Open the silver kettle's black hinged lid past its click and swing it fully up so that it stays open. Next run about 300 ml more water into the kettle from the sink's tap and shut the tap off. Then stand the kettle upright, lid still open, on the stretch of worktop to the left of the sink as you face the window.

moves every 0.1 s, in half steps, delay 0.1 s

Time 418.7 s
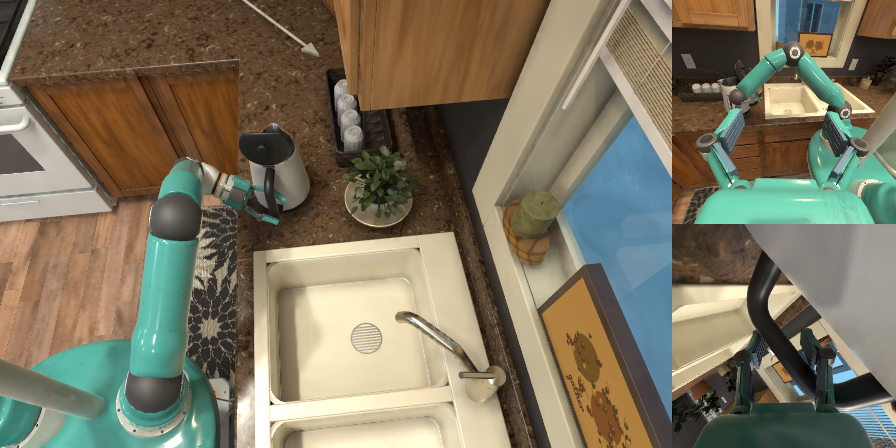C560 R455743398588545484542444571049e420675349 L323675364600507494494499400096e273655297

R498516502
R498512498
R501514496510502513518
hold
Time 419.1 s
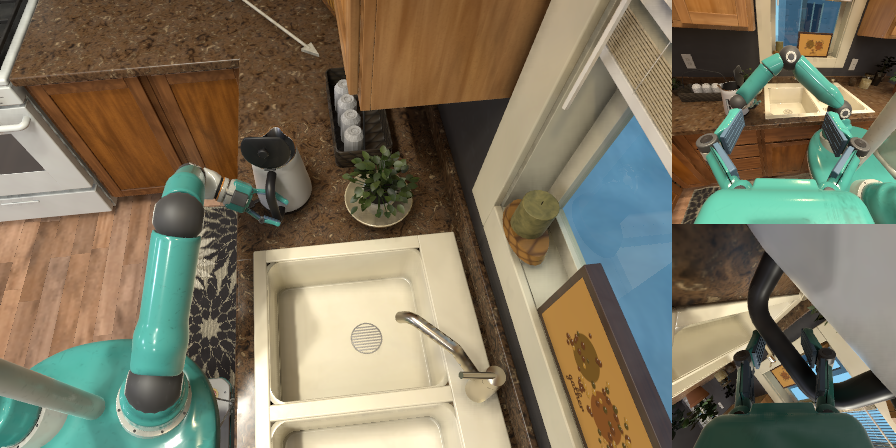C560 R455749399588545486540443572050e420678352 L323675364600507494494499400096e273655297

R498498498
hold
hold
R500502498
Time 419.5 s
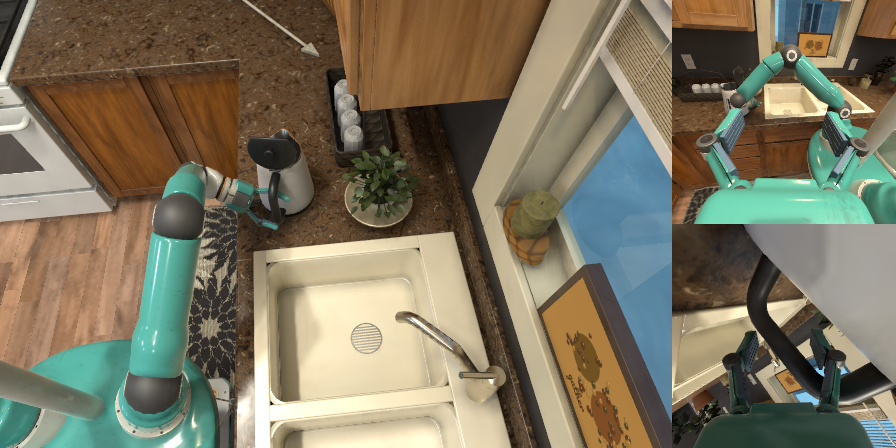C560 R455749399586550487544443570069e421677351 L322674364600507494494499400096e273655297

hold
hold
hold
hold
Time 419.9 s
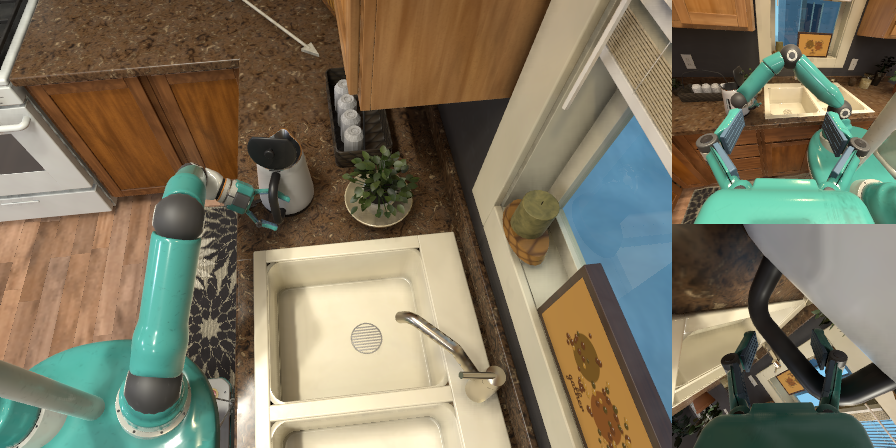C560 R455750399586550488544442569069e421677351 L322675364600507494494499400096e273655297

R486492500
R470486503
R454480503
R446474505
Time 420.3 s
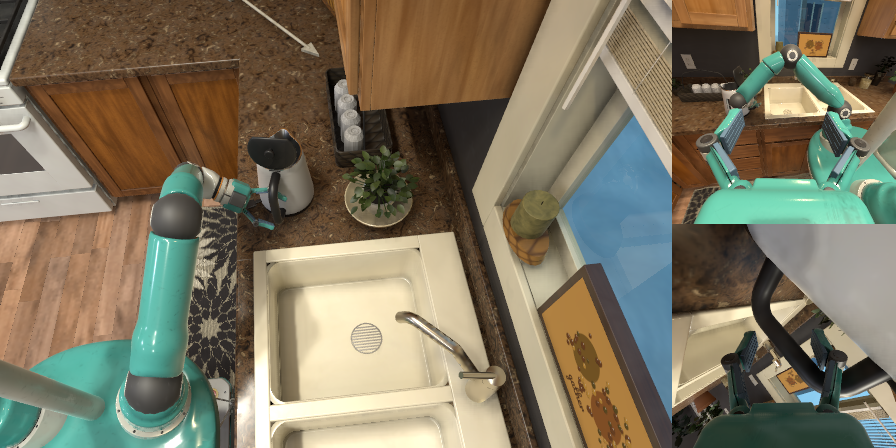C560 R452749400586550488544442569069e420677351 L323674364600507494494499400096e273655297

R444464505
R448452504
R456444503
R466442501
